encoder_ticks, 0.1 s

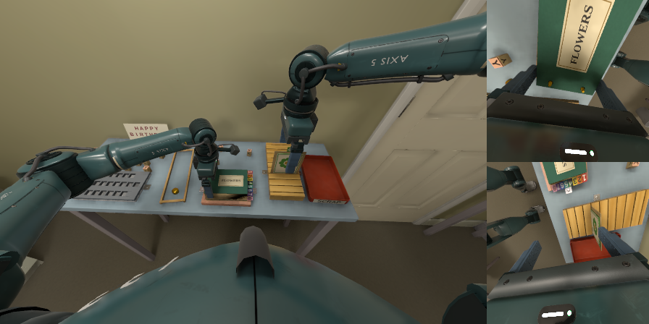R joints 119 27 -116 101 -65 75 -26, 443 -98 1070, -1 1 -100, 100 1 -1, 110. L joints 67 34 -78 97 -109 91 153, 460 131 906, 0 0 -100, -100 -3 0, 110. Torso joints 441. Base. Head 3 46. Camera 110 4 1370, 70 3 -72, 5 -100 0
3406,2358,729,3194,1305,2899,1748,110,2810,2430,1160,3149,809,3086,3786,110,441,0,0,2048,2081,2570

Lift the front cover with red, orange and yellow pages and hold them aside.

3406,2358,729,3194,1305,2899,1748,110,2807,2429,1158,3147,806,3083,3786,110,441,0,0,2048,2079,2570
